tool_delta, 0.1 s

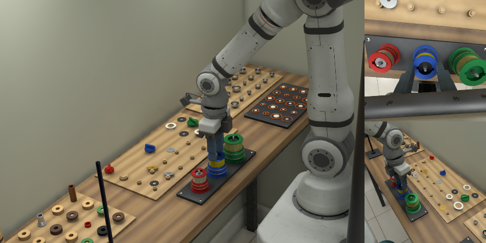R 30 916 1406, -1 100 0, 44 0 90, 39. Camera 994, -3 50 87, 100 7 0

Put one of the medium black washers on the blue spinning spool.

R500500499500500500501
